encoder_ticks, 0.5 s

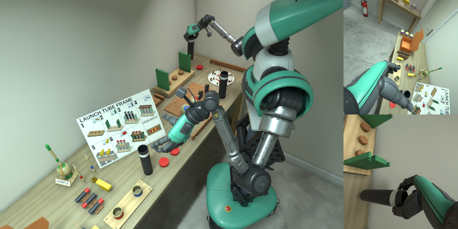R joints 12 53 41 60 -125 65 97, 390 -782 250, 19 -53 -83, 95 32 1, 44, tips 15 14 124, 24 74 126, 6 73 125, -10 40 63, -21 40 56. L joints 21 43 15 135 37 -111 120, 440 340 452, 72 -43 -54, -21 -88 42, 96, tips 15 12 123, 21 -106 124, 4 -106 125, -13 -107 122, -28 -104 102. Torso joints 437. Base. Camera 300 863 1057, 12 -71 -70, -99 -11 -6
2184,2650,2516,2735,625,2789,3153,44,15,14,124,24,74,126,6,73,125,-10,40,63,-21,40,56,2286,2540,2216,3588,2467,785,3410,96,15,12,123,21,-106,124,4,-106,125,-13,-107,122,-28,-104,102,437,0,0,2048

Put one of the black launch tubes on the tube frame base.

2246,2728,2467,2824,693,2935,3199,29,16,27,123,23,67,124,6,66,123,-10,41,57,-21,41,52,2285,2540,2217,3588,2468,786,3409,96,15,12,123,21,-106,124,4,-106,125,-13,-107,122,-28,-104,102,437,0,0,2048
